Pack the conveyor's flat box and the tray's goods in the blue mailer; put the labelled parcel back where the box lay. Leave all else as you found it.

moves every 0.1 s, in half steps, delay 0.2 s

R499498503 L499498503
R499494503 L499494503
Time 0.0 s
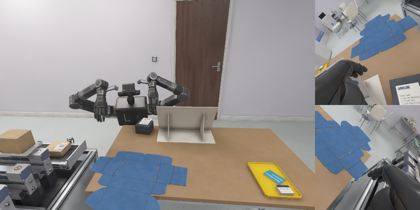C522 R405627519500600500506500400096t515488623i521606624m504606625r487607622l472604602e338616567 L484626558500600500494500600096t515512623i521394624m504394625r487393622l472396602e551616593

R499486506e503496498 L499486506e498496494
R500474507497500499500e503488498 L500478507497500499500e497488492
R500466507e503478501 L500470507e500478496
R499462506e503468505 L499464506e497470499
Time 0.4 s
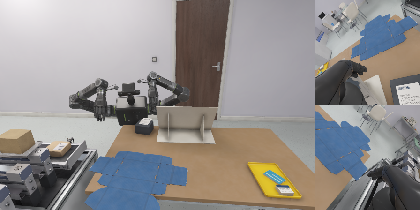C522 R405625520500600500506500400096t515488623i521606624m504606625r487607622l472604602e338615567 L484624559500600500494500600096t515512623i521394624m504394625r487393622l472396602e550615593

R498458504e504462510 L498458504e497464502
R499454503e505460508 L499452503e495462503
R501446502e508456509 L499446503e493458504
R501452502e506456510 L499452503e497460507
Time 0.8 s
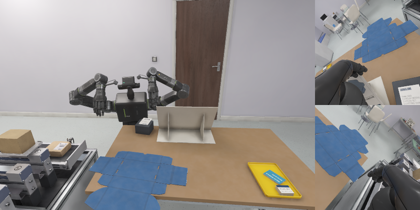C522 R405615521500600499506499400096t515488623i521606624m504606625r487607622l472604602e338608568 L484615560500600499494501600096t515512623i521394624m504394625r487393622l472396602e550609593

R499456503498500501500e503456512 L499456503498500501500e498460508
R498456501e501456513 L498456501e499460510
R498456501e502454515 L498454501e498458511
R498458501e503456512 L500456500e496460509
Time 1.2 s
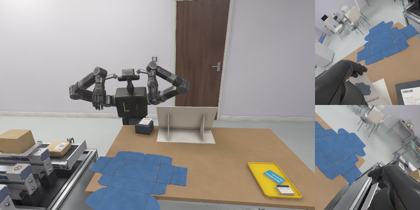C522 R405603521500600499506499400096t515488623i521606624m504606625r487607622l472604602e340595572 L484603560500600499494501600096t515512623i521394624m504394625r487393622l472396602e549597595

R498456501e503456512 L500458500e496460509
R501456502e504456514 L499456503e498458511
R501454502e506456513 L499454503e496458509
R499458503e505458511 L498458501e495462508
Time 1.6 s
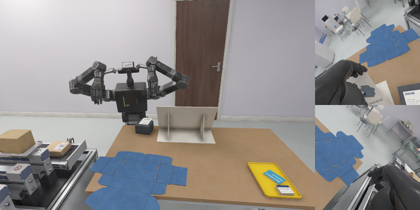C522 R405595521500600499506499400096t515488623i521606624m504606625r487607622l472604602e341588574 L484595560500600499494501600096t515512623i521394624m504394625r487393622l472396602e548590597

R498460501e504460510 L498460501e497464507
R498460501e504460510 L500460500e497462507
R500456500e505456511 L500454500e495458508
R500456500e506456510 L499454503e495460508
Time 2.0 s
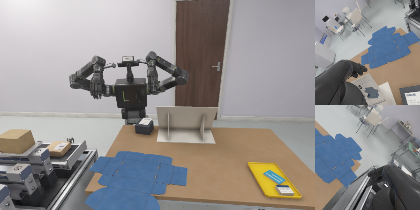C522 R405585521500600499506499400096t515488623i521606624m504606625r487607622l472604602e342576577 L484585559500600499494501600096t515512623i521394624m504394625r487393622l472396602e548579599

R498460501e505460508 L499460503e496464505
R498458501e505460508 L500460500e496464505
R500460500e505460508 L500460500502500499500e496462505
R501464502502500499500e504462507 L500464500e496464505
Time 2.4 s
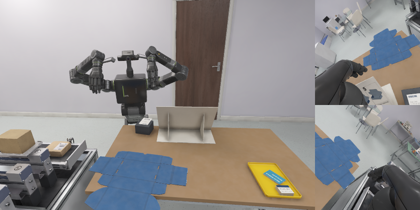C522 R405576520500600499506499400096t515488623i521606624m504606625r487607622l472604602e343566579 L484576559500600499494501600096t515512623i521394624m504394625r487393622l472396602e547570601

R498462501e504460507 L498462501e498466504
R498460501e504460507 L498460501e497466502
R498456501e504460507 L498456501e497464502
R500460500e503460505 L498458501e497464502
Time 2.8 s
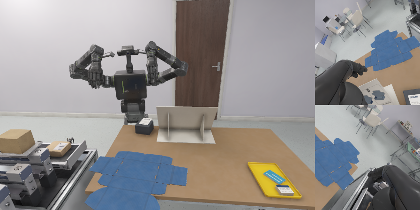C522 R405569520500600500506500400096t515488623i521606624m504606625r487607622l472604602e344560581 L484569559500600500494500600096t515512623i521394624m504394625r487393622l472396602e546565602

R501458502e503458505 L498458501e496464500
R499460503e505460504 L500458500e497466499
R498458501e505460504 L500458500e496466498
R500458500e504460502 L498458501e496468498
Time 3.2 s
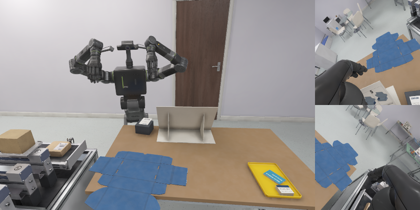C522 R405559520500600500506500400096t515488623i521606624m504606625r487607622l472604602e345549582 L484559559500600500494500600096t515512623i521394624m504394625r487393622l472396602e545555602

R500462500500500500500e504462502 L499462503500500500500e498468497
R498470501e498466501 L501470502e501474497
R498476501e498474501 L501476502e500482496
R499484503e500486500 L499484503e496492493
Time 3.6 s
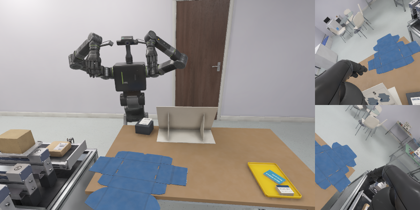C522 R405552519500600500506500400096t515488623i521606624m504606625r487607622l472604602e345540583 L484551558500600500494500600096t515512623i521394624m504394625r487393622l472396602e544548601

Le495502492
hold
hold
R498496504
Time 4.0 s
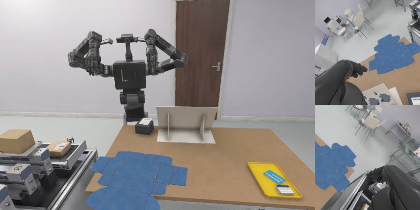C522 R405550519500600500506500400096t515488623i521606624m504606625r487607622l472604602e345539583 L484550558500600500494500600096t515512623i521394624m504394625r487393622l472396602e544547600

L499496503
hold
R501498502
R504502502502498496500
R506506506505496492500
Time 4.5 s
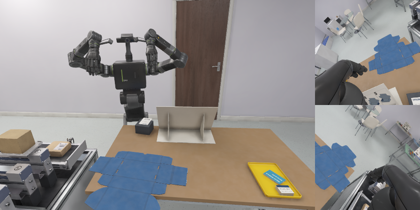C522 R405550519500600500506500400096t515488623i521606624m504606625r487607622l472604602e345539583 L484549558500600500494500600096t515512623i521394624m504394625r487393622l472396602e544547600

R511510510507494488500
R515514512506492484500e488512500
R519518514510492479500e483512504
R522518519512490474500e481520500
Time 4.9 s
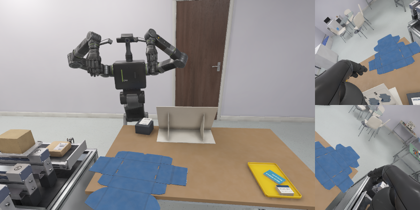C522 R408552520507600504510503401096t515488623i521606624m504606625r487607622l472604602e343541582 L484549558500600500494500600096t515512623i521394624m504394625r487393622l472396602e544547600

R527520523514490470500e477526501
R529520527518490465500e475528502
R532514532520490461500e475532502
R531510537523490457500e472536504
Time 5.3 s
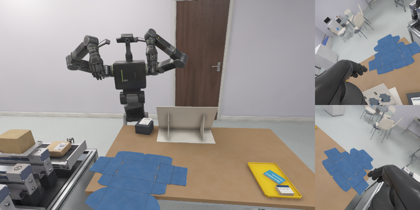C522 R413557524523596513517509402096t515488623i521606624m504606625r487607622l472604602e340545583 L484549558500600500494500600096t515512623i521394624m504394625r487393622l472396602e544547600

R530502540525492451500e466534510
R527492542529494446500e462534515
R522484543533496444500e464542514
R515474542536498441500e463542516
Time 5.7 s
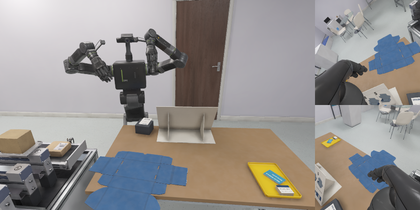C522 R422558533555577533530519407096t515488623i521606624m504606625r487607622l472604602e331553585 L484549558500600500494500600096t515512623i521394624m504394625r487393622l472396602e544547600

R506464536540502439500e458542524
R495454529545506436500e460544526
R483448522549510436500e458542531 L499498503
R471444511554512435500e461540532
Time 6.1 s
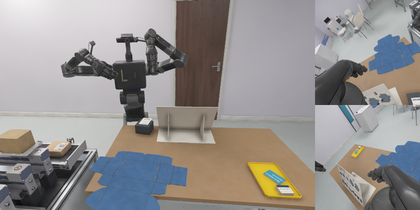C522 R426551542580534549541528413096t515488623i521606624m504606625r487607622l472604602e323563589 L484549558500600500494500600096t515512623i521394624m504394625r487393622l472396602e544547600

R457446496556516436500e462542536
R442450483561520435500e460538542
R431464470563522439500e462534545
R420478461568524440500e463534550
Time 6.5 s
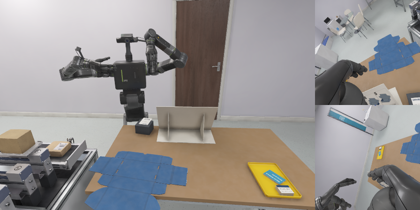C522 R418536542587473541549540422096t515488623i521606624m504606625r487607622l472604602e314571598 L484549558500600500494500600096t515512623i521394624m504394625r487393622l472396602e544547600

R412494452572526442500e463526554
R407516448574526446500e468522554
R403538448577528449500e468518558
R402562451579530452500e471512559
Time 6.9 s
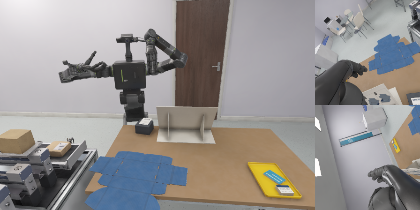C522 R399532530567426497556554438096t515488623i521606624m504606625r487607622l472604602e307577609 L484549558500600500494500600096t515512623i521394624m504394625r487393622l472396602e544547600

R405584459581530456500
R411606471583528459500
R423620490583528463500e482498557
R430630509583528466500e485496555
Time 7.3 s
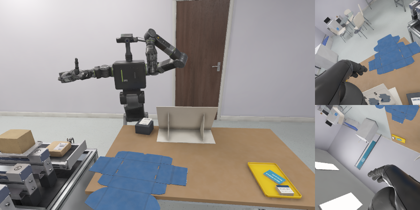C522 R376548518532428438566564460096t515488623i521606624m504606625r487607622l472604602e301578622 L484549558500600500494500600096t515512623i521394624m504394625r487393622l472396602e544547600

R443638529583526471500e485488555
R451638550583524473500e489482554
R458636565586524467500
R461624572585532455500
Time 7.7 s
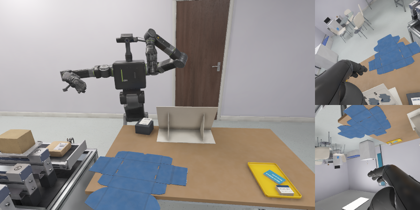C522 R360580520503477403577563487096t515488623i521606624m504606625r487607622l472604602e297576635 L484549558500600500494500600096t515512623i521394624m504394625r487393622l472396602e544547600

R464604570581540444500
R470582564571544440500
R475562558562546444500
R481552555558546446500
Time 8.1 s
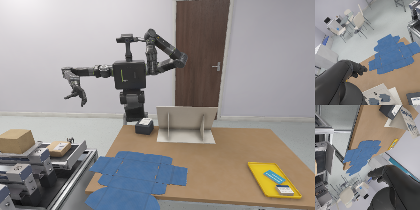C522 R350608536482540410594535497096t515488623i521606624m504606625r487607622l472604602e296572644 L484549558500600500494500600096t515512623i521394624m504394625r487393622l472396602e544547600

R487542554553544452500
R491536553549542457500
R493528549545540459500
R495520544541538464500
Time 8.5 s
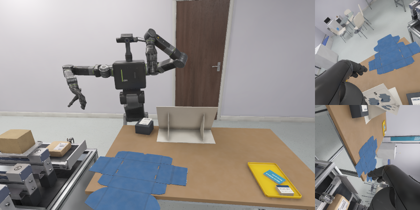C522 R346620548479576439597506475096t515488623i521606624m504606625r487607622l472604602e296569648 L484549558500600500494500600096t515512623i521394624m504394625r487393622l472396602e544547600

R499514539536534467500
R501510535532530472500
R502508529528528477500
R502506525523524481500
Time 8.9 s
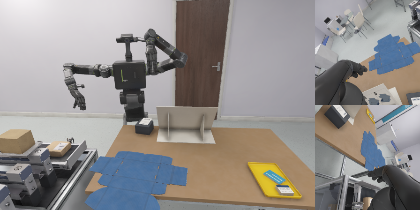C522 R346626559491595471585492448096t515488623i521606624m504606625r487607622l472604602e297566652 L484549558500600500494500600096t515512623i521394624m504394625r487393622l472396602e544547600

R503502519519518485500
R502500515514514489500
R502500511509510492500
R503500505505504497500
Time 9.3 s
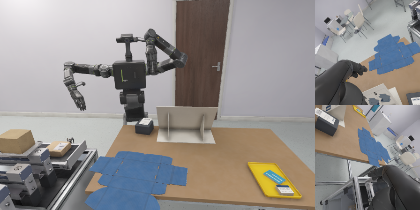C522 R346628565503599489572491431096t515488623i521606624m504606625r487607622l472604602e297564655 L484549559500600500494500600096t515512623i521394624m504394625r487393622l472396602e544547600

hold
R502498499500500500500
hold
hold
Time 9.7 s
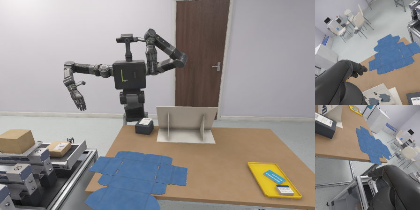C522 R346628567506600494569491428096t515488623i521606624m504606625r487607622l472604602e297564655 L484549559500600500494500600096t515512623i521394624m504394625r487393622l472396602e544547600

hold
hold
R503496501
hold
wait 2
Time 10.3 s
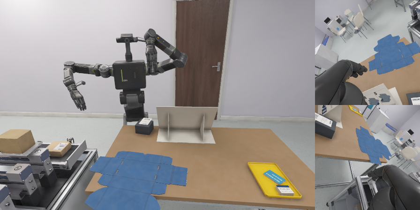C522 R346628567506600494569491428096t515488623i521606624m504606625r487607622l472604602e297564655 L484549559500600500494500600096t515512623i521394624m504394625r487393622l472396602e544547600

B500502500
B500507499
B500514497
L510500501501500502500 B500522496
B500529496
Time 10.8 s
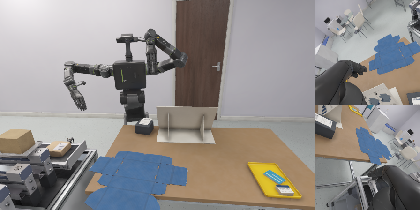C522 R348628568507600494568491428096t515488623i521606624m504606625r487607622l472604602e300564656 L485549558501600500494500600096t515512623i521394624m504394625r487393622l472396602e547547600

B500535495
R504498500 B501541493
B501547492
B501552492
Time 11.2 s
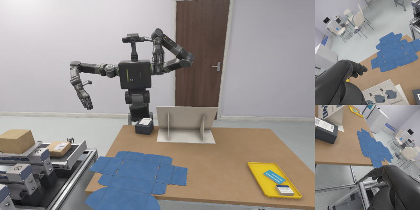C522 R361628569506600493567491427096t515488623i521606624m504606625r487607622l472604602e310564658 L498549559500600500496500600096t515512623i521394624m504394625r487393622l472396602e557548600

B500556491
B500560490
B501563490
B501565490
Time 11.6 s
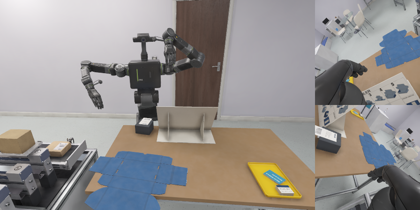C522 R385628573506600493565491425096t515488623i521606624m504606625r487607622l472604602e340564663 L521549558500600500499500600096t515512623i521394624m504394625r487393622l472396602e584548596

L501500497 B501567489
B501568489
B501568489
B501567489
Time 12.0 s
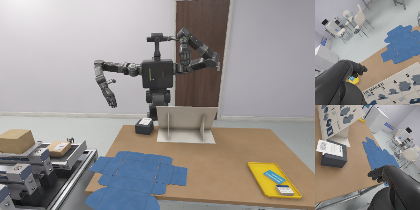C522 R412628575506600493563491423096t515488623i521606624m504606625r487607622l472604602e370564667 L547549556500600500502500600096t515512623i521394624m504394625r487393622l472396602e611547592

B501566489
B501563490
B501561490
B500557491
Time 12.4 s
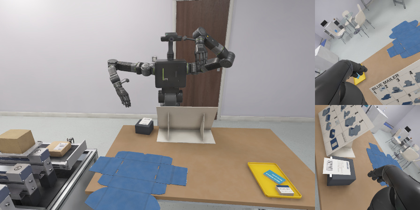C522 R435628577505600493560491421096t515488623i521606624m504606625r487607622l472604602e392564670 L571549554500600500505500600096t515512623i521394624m504394625r487393622l472396602e631547589

B500554491
B501548492
B501543493
B500537494
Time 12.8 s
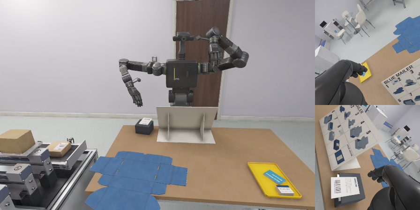C522 R460627578505600493558491419096t515488623i521606624m504606625r487607622l472604602e423564673 L595549551500600500508500600096t515512623i521394624m504394625r487393622l472396602e659547583

B500530495
B500523496
B500516498
B500509499
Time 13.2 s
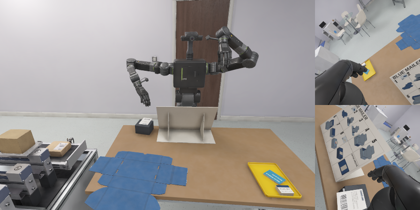C522 R472627578505600493557491418096t515488623i521606624m504606625r487607622l472604602e435564673 L606549549499600500510500600096t515512623i521394624m504394625r487393622l472396602e670547581

hold
hold
hold
hold
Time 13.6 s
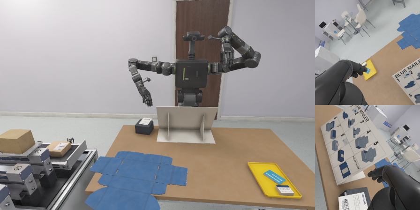C522 R475628578505600493556491418096t515488623i521606624m504606625r487607622l472604602e440564674 L609549548500600500510500600096t515512623i521394624m504394625r487393622l472396602e674547580

hold
hold
hold
hold
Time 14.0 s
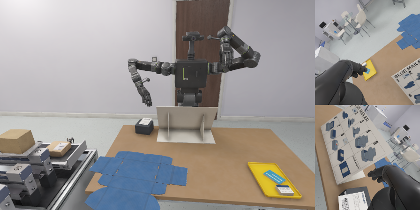C522 R474628579505600493556491418096t515488623i521606624m504606625r487607622l472604602e439564674 L608549548500600500510500600096t515512623i521394624m504394625r487393622l472396602e674547580

hold
L461536484503500501500t500496501i500504501m500504500r500505500l500503502e493488500
L424572470507500500500t500490501i500510501m500510500r500510500l500507504e476474496
L409584465509500499500t500489501i500512501m500512500r500512500l500509504e457482480
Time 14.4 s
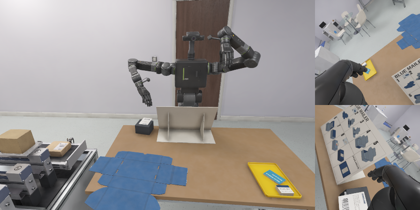C522 R475628579505600493556491418096t515488623i521606624m504606625r487607622l472604602e439564674 L605552547500600501510499599096t515511623i521396625m504395625r487395622l472396603e674546580

L406582465507500500500t500488500i500512500m500512500r500512500l501509504e441502464
L406582465506500501500t500488500i500511500m500512500r500512500l501508503
L407582466506500501500t500488500i500511500m500512500r500512500l500510502
L409582468507500500500t500496500i500501500m500501500r500505500l500507501
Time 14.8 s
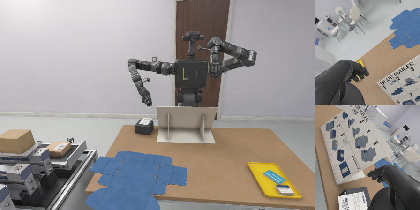C522 R474628578505600493556491418096t515488623i521606624m504606625r487607622l472604602e439564674 L584571540501600507510493599069t515495624i521412626m504411625r488411622l473408608e661546573

L409582468507500500500t500487500i500505500m500502500r500505500l500506500
L406582468506500501500t500497500m500505500
L406582468506500501500t500498500m500505500e407534476
L406582468507500500500t500498500i500502500m500501500e404536483
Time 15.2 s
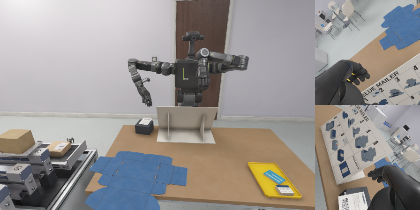C522 R474628578505600493556491418096t515488623i521606624m504606625r487607622l472604602e439564673 L566587534502599513510487599053t515485625i521418626m504416625r488418622l473417609e648551566

L412576470506500501500t500501500m500501500e408534490
L447546484503500501500t500501500e443524496
L485514495
hold
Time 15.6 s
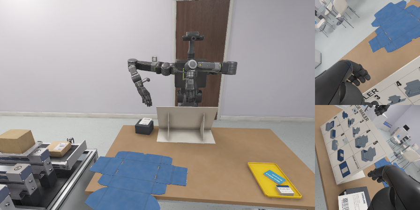C522 R474628578505600493556491418096t515488623i521606624m504606625r487607622l472604602e439564674 L546604528503598518510482598050t515485625i521421626m504420625r488420622l473418609e625560563

L506498501
hold
hold
L501530502
